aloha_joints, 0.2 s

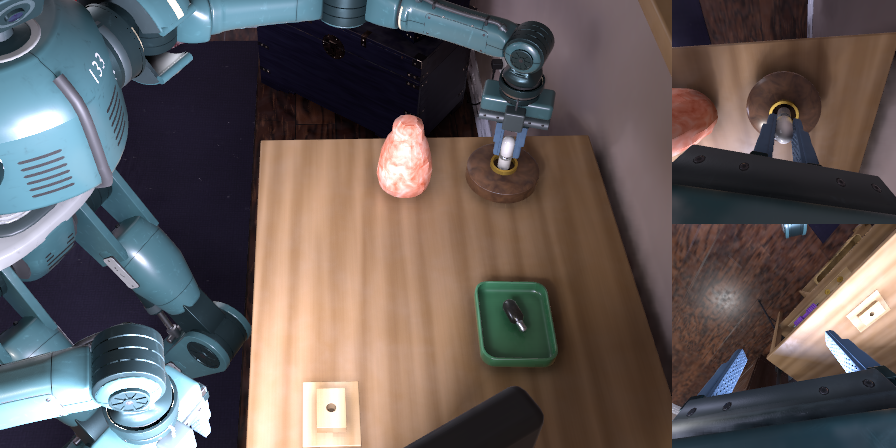R joints 105 51 -93 94 -80 98 -137, 482 -268 973, 0 0 -100, 0 100 0, 110. L joints 78 55 -75 52 81 -89 -77, 536 518 833, 0 0 -100, 95 30 0, 21. Torso joints 307. Base. Camera 841 -493 1823, -35 55 -76, 84 54 0
[1.357, 0.967, -1.310, 0.901, 1.422, -1.560, -1.344, 0.19, 1.837, 0.890, -1.627, 1.641, -1.392, 1.709, -2.383, 1.00, 0.307, 0.000, 0.000, 0.000]

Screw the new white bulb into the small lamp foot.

[1.360, 0.967, -1.328, 0.903, 1.426, -1.550, -1.836, 0.12, 1.837, 0.889, -1.627, 1.640, -1.392, 1.709, -2.383, 1.00, 0.307, 0.000, 0.000, 0.000]
